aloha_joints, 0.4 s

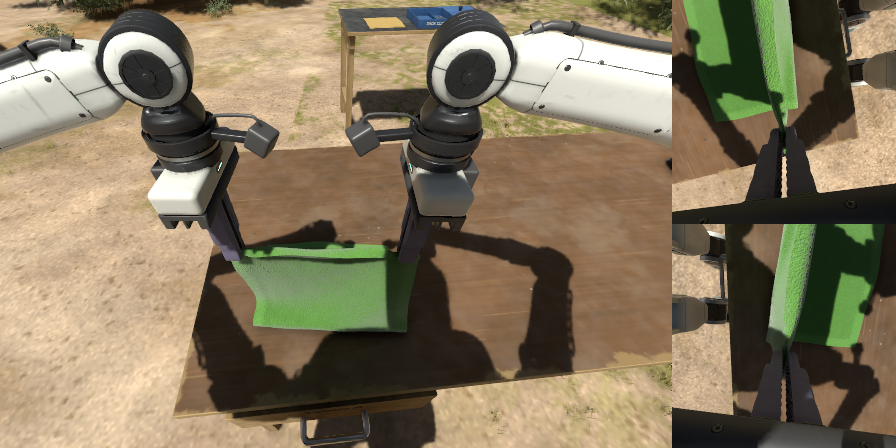R joints 94 33 -85 110 98 -96 -11, 398 -106 1020, -3 1 -100, 100 -2 -3, 6. L joints 88 41 -78 113 94 -101 -18, 402 154 1020, -2 0 -100, -100 1 2, 6. Torso joints 400. Base. Head 0 49. Camera 148 0 1366, 66 0 -75, 0 -100 0
[1.542, 0.711, -1.357, 1.969, 1.642, -1.765, -0.319, 0.05, 1.642, 0.577, -1.476, 1.915, 1.703, -1.678, -0.200, 0.05, 0.400, 0.000, 0.000, 0.000, 0.002, 0.850]

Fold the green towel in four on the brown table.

[1.524, 0.744, -1.350, 2.084, 1.639, -1.755, -0.240, 0.06, 1.632, 0.599, -1.471, 2.030, 1.687, -1.665, -0.109, 0.03, 0.400, 0.000, 0.000, 0.000, 0.002, 0.850]
